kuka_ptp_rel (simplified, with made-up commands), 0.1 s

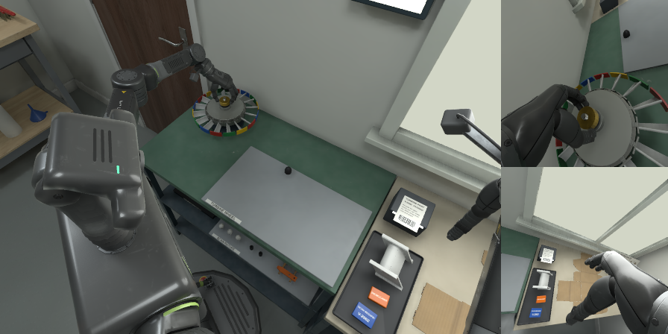R joints 120 45 -71 78 -98 102 -148, 502 -286 541, 0 0 -100, 100 0 0, 96, tips 15 -12 123, 21 106 124, 4 106 125, -13 107 122, -28 104 102. L joints 76 72 -84 48 126 -65 -69, 471 600 129, -1 0 -100, -82 57 1, 45, tips 15 -17 124, 24 -76 125, 6 -77 125, -10 -43 56, -22 -42 51. Torso joints 341. Base. Camera 101 -289 943, 29 52 -80, 87 -50 -1

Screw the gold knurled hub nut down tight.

R: PTP_REL {A1 -0.04, A2 -0.05, A3 -0.03, A4 -0.12, A5 -0.03, A6 -0.05, A7 -0.07}
L: PTP_REL {A1 0.46, A2 2.24, A3 -1.23, A4 5.64, A5 -5.90, A6 5.60, A7 12.64}
L: GRIP(51.8)
L: SET_middle({middle_x 0.1, middle_y -1.0, middle_z 0.0})
L: SET_ring({ring_x 0.1, ring_y 1.1, ring_z 3.2})
L: SET_little({little_x -0.7, little_y 0.1, little_z 2.3})
